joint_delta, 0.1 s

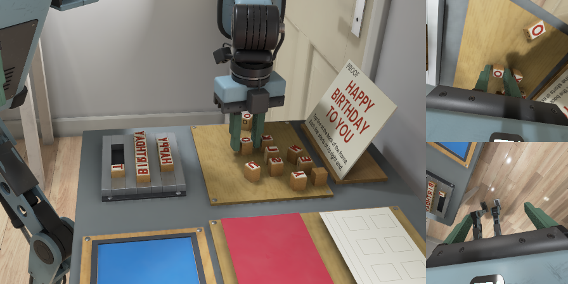R joints 143 49 -87 126 -68 97 -102, 387 -192 194, 0 0 -100, 0 -100 0, 110. L joints 118 42 -90 96 87 -88 -160, 547 224 25, -1 0 -100, 56 83 0, 28. Torso joints 340. Base. Camera 963 -470 493, -50 71 -51, 81 59 4

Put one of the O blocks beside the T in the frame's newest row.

L500500500500500500500472 B500500500
